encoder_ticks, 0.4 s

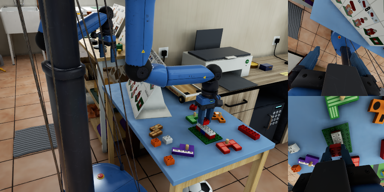R joints 24 -9 97 -1 -88 -94, 352 -338 75, 0 -1 -100, 94 -34 0, 31. L joints 2 -33 145 0 -112 -2, 223 222 247, 0 0 -100, 0 -100 0, 94. Torso joints 787. Base. Camera -453 -792 631, 61 65 -45, 74 -67 3
2318,1950,3146,2042,1047,982,31,2075,1675,3696,2048,772,2021,94,787,0,0,2048

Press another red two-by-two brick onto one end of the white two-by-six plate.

2269,1966,3099,2045,1079,985,1,2075,1675,3696,2048,773,2021,94,787,0,0,2048
